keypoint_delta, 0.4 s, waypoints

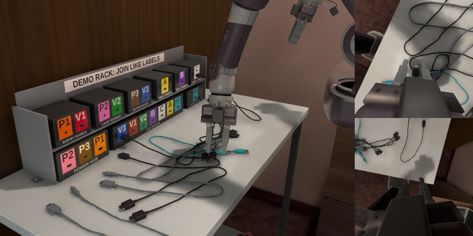R 416 198 1244, -28 96 5, 20 1 98, 29. L 113 443 861, -7 96 -29, -97 0 23, 33. Base. Camera 490, 0 38 93, 100 -1 0

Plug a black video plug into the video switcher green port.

R500500499500499499500499499 L502523485 B500500500
